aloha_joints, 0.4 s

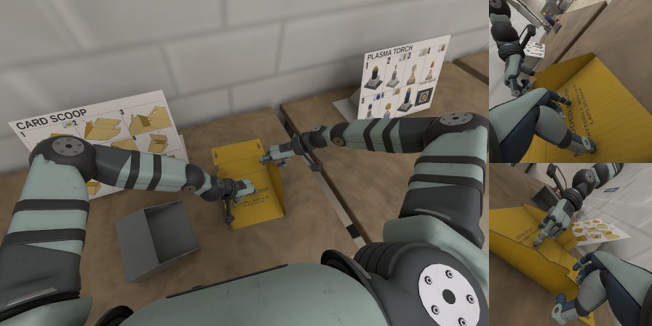R joints 99 56 42 96 4 -32 -117, 464 -196 49, 6 27 -96, 18 94 27, 31, tips 12 9 91, 13 70 91, 5 36 63, -8 34 55. L joints 93 10 53 108 18 21 -76, 374 -80 13, 0 -1 -100, -32 95 -1, 51, tips 13 4 104, 13 -82 106, 5 -37 61, -9 -34 54. Torso joints 807. Base. Head -13 58. Camera 122 -18 665, 51 -12 -85, -23 -97 0
[1.630, 0.175, 0.926, 1.891, 0.306, 0.358, -1.319, 0.63, 0.013, 0.004, 0.104, 0.013, -0.082, 0.106, 0.005, -0.037, 0.061, -0.009, -0.034, 0.054, 1.734, 0.976, 0.734, 1.679, 0.067, -0.557, -2.037, 0.39, 0.012, 0.009, 0.091, 0.013, 0.070, 0.091, 0.005, 0.036, 0.063, -0.008, 0.034, 0.055, 0.807, 0.000, 0.000, 0.000, -0.230, 1.010]

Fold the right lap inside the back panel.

[1.607, 0.180, 0.906, 1.876, 0.279, 0.359, -1.347, 0.70, 0.013, 0.008, 0.104, 0.013, -0.086, 0.105, 0.005, -0.037, 0.062, -0.009, -0.034, 0.055, 1.694, 0.881, 0.774, 1.567, 0.043, -0.597, -1.982, 0.58, 0.013, -0.002, 0.104, 0.012, 0.082, 0.105, 0.005, 0.036, 0.063, -0.008, 0.034, 0.056, 0.806, 0.000, 0.000, 0.000, -0.230, 1.010]
